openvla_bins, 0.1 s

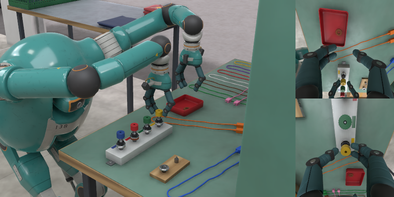R 41 42 1343, 0 90 43, -78 -27 56, 30, tips 0 -24 146, 12 23 147, -12 23 146. L 160 -49 1465, 0 91 42, 76 27 -59, 40, tips 0 29 145, 12 -28 146, -12 -28 146. Base. Camera 704, 0 -91 -42

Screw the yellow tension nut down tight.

128 128 128 127 90 110 45 128 130 128 128 126 128 128 126 128 128 128 128 128 128 128 81 128 128 128 128 128 128 128 128 128 128 128 128
